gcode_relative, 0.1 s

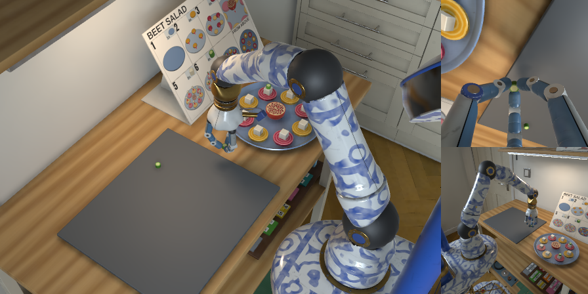R 492 -111 77, 0 1 -100, 0 100 1, 11, tips 0 -14 147, 11 6 146, -12 7 146. Base. Camera -30 672 1127, 38 -55 -75, -82 -57 0

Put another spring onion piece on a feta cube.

G91 G1 X-12.4 Y-21.5 Z0.3 A0.0 B0.1 C-0.2 S0.0
